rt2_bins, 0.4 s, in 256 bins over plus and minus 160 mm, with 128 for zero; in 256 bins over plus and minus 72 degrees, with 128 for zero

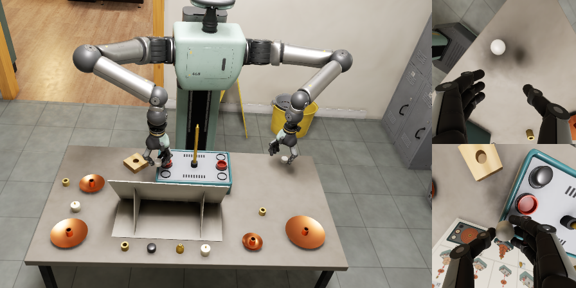R 431 -233 142, 0 0 -100, -34 94 0, 28, tips 0 -22 145, 23 17 146, 0 24 147, -23 18 146. L 368 333 89, 0 -1 -100, 82 57 0, 68, tips 0 44 146, 23 -42 147, 0 -42 147, -23 -42 147. Base. Camera 1598 -266 1245, -74 17 -65, 14 99 9

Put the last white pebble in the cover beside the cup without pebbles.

0 128 128 128 128 128 128 228 128 127 129 128 127 128 128 129 128 128 128 128 128 128 128 128 128 128 115 128 128 128 128 128 128 128 128 128 128 128 128 150 104 147
